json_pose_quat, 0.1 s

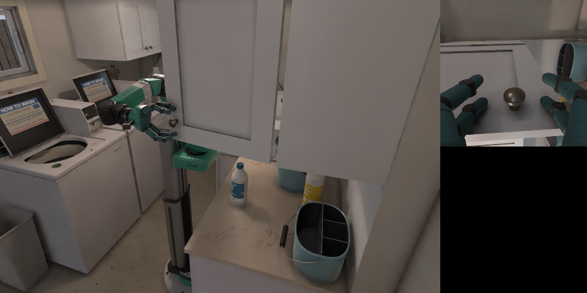R 208 -504 557, 100 3 -6, -6 0 -100, 79, tips 18 -48 147, 18 47 147, -18 46 148, -18 -47 147. Camera 666 -1264 909, -30 84 -45, 94 34 -1
{"arm": {"position": [0.208, -0.504, 0.557], "rotation": [0.493, -0.522, 0.505, -0.479], "gripper": 0.079, "thumb": [0.018, -0.048, 0.147], "index": [0.018, 0.047, 0.147], "middle": [-0.018, 0.046, 0.148], "ring": [-0.018, -0.047, 0.147]}}

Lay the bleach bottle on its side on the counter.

{"arm": {"position": [0.191, -0.507, 0.555], "rotation": [0.496, -0.524, 0.500, -0.479], "gripper": 0.121, "thumb": [0.018, -0.069, 0.147], "index": [0.018, 0.069, 0.147], "middle": [-0.018, 0.069, 0.147], "ring": [-0.018, -0.069, 0.147]}}
